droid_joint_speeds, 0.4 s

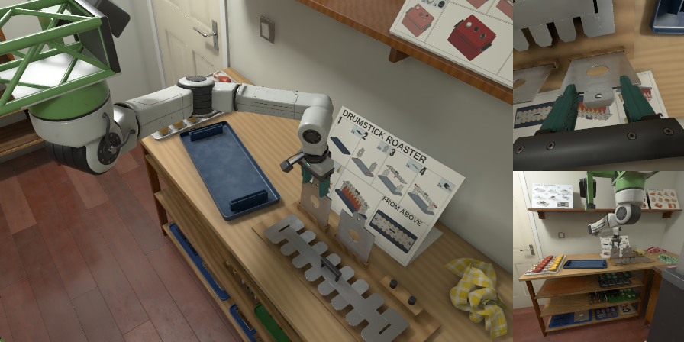R joints -28 74 87 86 -67 -87 -55, 849 -160 1066, 14 0 -99, 4 100 0, 58. Torso joints 593. Base. Camera 191 -699 1905, 46 56 -68, 77 -63 0

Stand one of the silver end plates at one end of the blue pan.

[0.00, 0.00, 0.00, 0.01, 0.00, 0.00, -0.01, 0.67, 0.000, 0.000, 0.000, 0.000]
